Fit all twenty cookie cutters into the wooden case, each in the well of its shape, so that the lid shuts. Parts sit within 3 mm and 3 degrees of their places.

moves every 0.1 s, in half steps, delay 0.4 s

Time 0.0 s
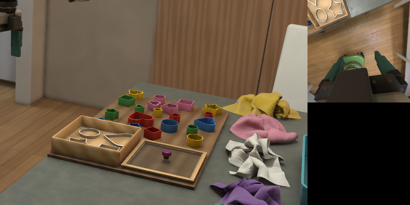C519 R407595595500600500459500409094e445547667

hold
B502501500
B506504500
B511508500
B517512500
B522515500
B526518500
B530520500
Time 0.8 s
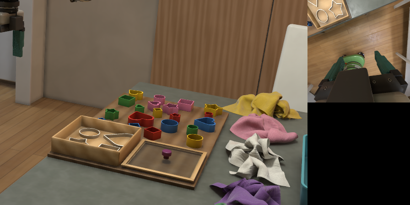C519 R410595596500600500459500409094e449547668

B533522499
B534524499
B535525500
B536524500
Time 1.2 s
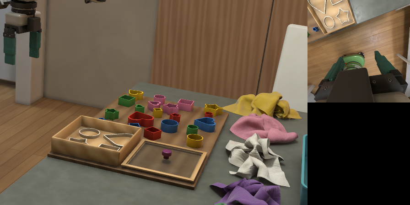C519 R424595598500600500459500409094e462547670

B535523500
B533523500
B530521500
B526518500
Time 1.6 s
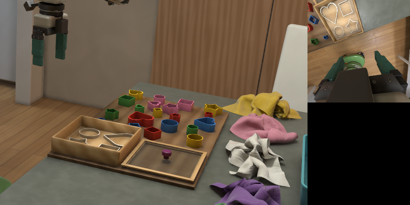C519 R442595601500600500459500409094e481547673

B522515500
B517512500
B512508500
B507504500
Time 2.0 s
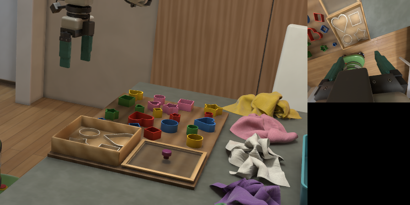C519 R458595604500600500459500409094e497547676

hold
hold
hold
hold
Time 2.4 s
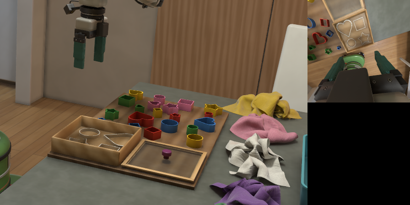C519 R465595605500600500459500409094e504547677

R505506512500496500460
R513512529500490500460
R525524556500482500460
R535536579500474500500
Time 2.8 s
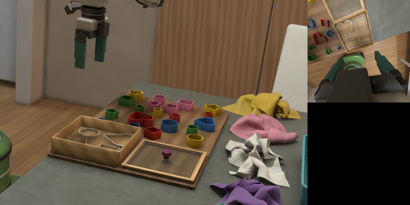C519 R465595605500600500459500409094e504547677

R544550594500470500460e494530620
R547560601500468500462e483528627
R547566603500466500500e471532630
R547568604502466500500e459532627
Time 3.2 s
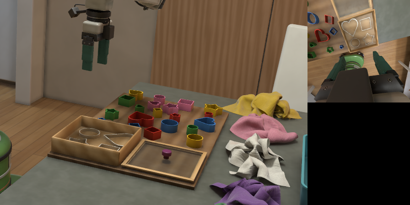C519 R470600617500600500471500404075e504552691

R547568604502466500500e449528622
R547568603500466500500e444520618
R547568603500466500500e438516607
R547566603500466500500e433514597
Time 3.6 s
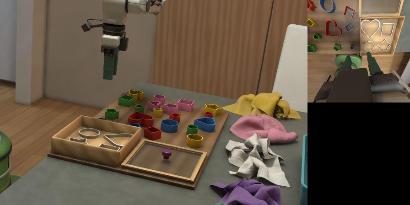C519 R481615639500600500495500400039e498559719

R547566603500468500500e432510586
R547562603502468500500
R546554598502468500500
R540542588500472498500
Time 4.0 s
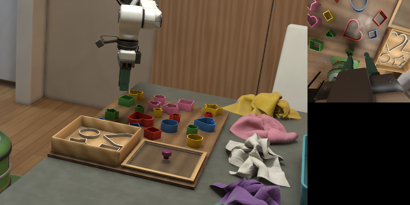C519 R491630661500600500521500402037e485563743

R528528565500480498500
R519518538500486500500
R509514517e495498506
R504512504
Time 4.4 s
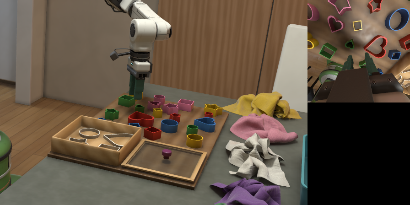C519 R501642682500600500543500410037e471565757

R500508500
R498506500
hold
hold
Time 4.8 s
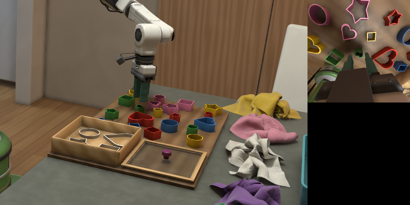C519 R503645687500600500548500412037e468565759

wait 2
R500510498
R502522498
R500530500
R500532502500500500489
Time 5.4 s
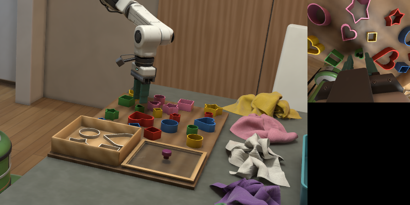C519 R503646687500600500548500412037e468565759

R500524500
R500512500
hold
R500500500
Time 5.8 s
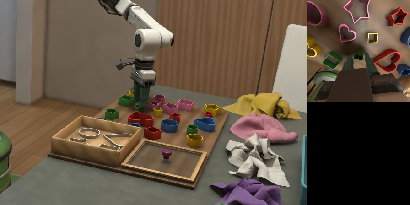C519 R503651687500600500548500412037e467568758

hold
hold
hold
hold
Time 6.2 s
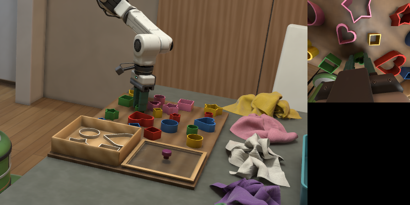C519 R503654687500600500548500412030e467569757

R500482500500500500507
R500462500
R498440498500502500500
R497428492500510500500e519460510
R496442476500530500500
R494466457500550500500
